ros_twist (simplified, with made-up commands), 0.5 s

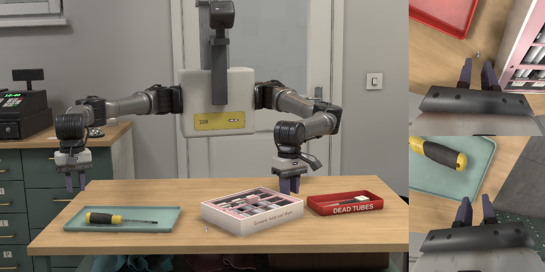R 647 -509 100, 0 0 -100, 27 -96 0, 23. L 651 118 45, 0 0 -100, 34 -94 0, 22. Base. Camera 2008 -307 496, -97 12 -19, 13 99 -3

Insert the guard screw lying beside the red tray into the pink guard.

right_twist: {linear: {x: 0.000, y: 0.000, z: 0.000}, angular: {x: 0.00, y: 0.00, z: 0.00}}
right_gripper: {position: 0.023}
left_twist: {linear: {x: 0.000, y: 0.000, z: -0.045}, angular: {x: 0.00, y: 0.00, z: 0.00}}
left_gripper: {position: 0.022}
cmd_vel: {linear: {x: 0.000, y: 0.000}, angular: {z: 0.000}}
